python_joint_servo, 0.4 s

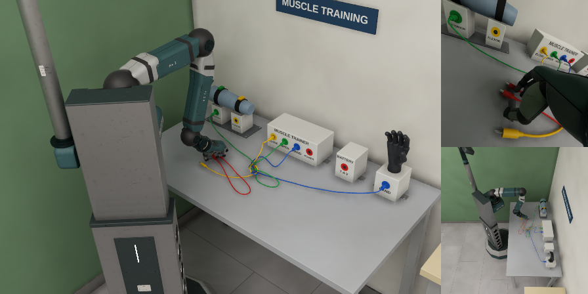R joints 46 77 123 -61 28, 350 -260 6, 29 10 -95, 37 -93 1, 11, tips 17 29 106, 17 66 108, 6 43 74. Torso joints 799. Base. Camera -1363 -349 1228, 83 3 -56, 0 -100 -6
arm.servo_j([0.805, 1.344, 2.149, -1.072, 0.488])
arm.gripper.move(0.011)
arm.move_thumb(0.017, 0.029, 0.106)
arm.move_index(0.017, 0.066, 0.108)
arm.move_middle(0.006, 0.043, 0.074)
torso.move(0.799)
base.move(0.000, 0.000, 0.000)

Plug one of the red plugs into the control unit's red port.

arm.servo_j([0.835, 1.245, 2.246, -1.060, 0.498])
arm.gripper.move(0.012)
arm.move_index(0.017, 0.067, 0.110)
